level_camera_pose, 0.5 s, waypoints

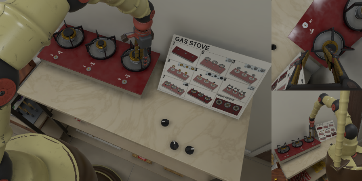R 19 783 632, -1 100 -1, -36 0 93, 59. Base. Camera 1790, -1 87 50, 100 1 0
R505696408499600499464500593059 B500500500

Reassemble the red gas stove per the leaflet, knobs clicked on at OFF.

R506689405499600499451500587026 B501500501
